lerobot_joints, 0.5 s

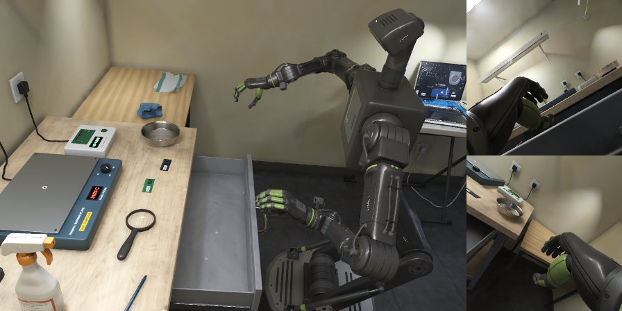R joints 62 78 -68 131 31 -53 64, 483 -274 227, 37 4 -93, 92 9 37, 50, tips 15 14 124, 21 79 125, 4 79 126, -12 80 122, -28 82 109. L joints 8 63 -83 125 -91 -90 118, 336 236 125, 93 3 -38, -38 -3 -93, 36, tips 15 -22 124, 21 -72 125, 4 -72 125, -13 -73 121, -27 -75 109. Torso joints 412. Base. Camera 351 1103 876, 9 -83 -56, -98 -17 10
{"right_j1.pos": 62.0, "right_j2.pos": 77.6, "right_j3.pos": -68.4, "right_j4.pos": 130.7, "right_j5.pos": 31.4, "right_j6.pos": -53.2, "right_j7.pos": 64.5, "right_grip.pos": 52, "right_thumb_x.pos": 14.9, "right_thumb_y.pos": 14.1, "right_thumb_z.pos": 124.4, "right_index_x.pos": 21.2, "right_index_y.pos": 79.0, "right_index_z.pos": 125.1, "right_middle_x.pos": 4.2, "right_middle_y.pos": 79.4, "right_middle_z.pos": 125.6, "right_ring_x.pos": -12.2, "right_ring_y.pos": 79.7, "right_ring_z.pos": 121.7, "right_little_x.pos": -27.8, "right_little_y.pos": 82.1, "right_little_z.pos": 109.3, "left_j1.pos": 8.1, "left_j2.pos": 62.6, "left_j3.pos": -83.3, "left_j4.pos": 125.0, "left_j5.pos": -91.0, "left_j6.pos": -89.9, "left_j7.pos": 118.0, "left_grip.pos": 37, "left_thumb_x.pos": 14.9, "left_thumb_y.pos": -21.7, "left_thumb_z.pos": 124.0, "left_index_x.pos": 21.5, "left_index_y.pos": -72.3, "left_index_z.pos": 125.3, "left_middle_x.pos": 4.3, "left_middle_y.pos": -72.3, "left_middle_z.pos": 124.9, "left_ring_x.pos": -12.7, "left_ring_y.pos": -72.6, "left_ring_z.pos": 121.2, "left_little_x.pos": -27.3, "left_little_y.pos": -74.9, "left_little_z.pos": 109.2, "t1.pos": 411.8, "forward.pos": 0.0, "left.pos": 0.0, "turn_left.pos": 0.0}

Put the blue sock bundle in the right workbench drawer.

{"right_j1.pos": 62.1, "right_j2.pos": 77.7, "right_j3.pos": -68.4, "right_j4.pos": 130.7, "right_j5.pos": 31.5, "right_j6.pos": -53.2, "right_j7.pos": 64.4, "right_grip.pos": 52, "right_thumb_x.pos": 15.0, "right_thumb_y.pos": 14.0, "right_thumb_z.pos": 124.4, "right_index_x.pos": 21.2, "right_index_y.pos": 79.1, "right_index_z.pos": 125.1, "right_middle_x.pos": 4.3, "right_middle_y.pos": 79.4, "right_middle_z.pos": 125.6, "right_ring_x.pos": -12.2, "right_ring_y.pos": 79.8, "right_ring_z.pos": 121.7, "right_little_x.pos": -27.8, "right_little_y.pos": 82.2, "right_little_z.pos": 109.3, "left_j1.pos": 23.8, "left_j2.pos": 68.2, "left_j3.pos": -74.4, "left_j4.pos": 130.9, "left_j5.pos": -59.8, "left_j6.pos": -71.5, "left_j7.pos": 110.9, "left_grip.pos": 100, "left_thumb_x.pos": 14.8, "left_thumb_y.pos": 11.3, "left_thumb_z.pos": 122.8, "left_index_x.pos": 20.5, "left_index_y.pos": -103.5, "left_index_z.pos": 124.4, "left_middle_x.pos": 4.2, "left_middle_y.pos": -105.8, "left_middle_z.pos": 125.2, "left_ring_x.pos": -12.8, "left_ring_y.pos": -106.0, "left_ring_z.pos": 121.3, "left_little_x.pos": -28.4, "left_little_y.pos": -103.4, "left_little_z.pos": 102.6, "t1.pos": 411.2, "forward.pos": 0.0, "left.pos": 0.0, "turn_left.pos": 0.0}
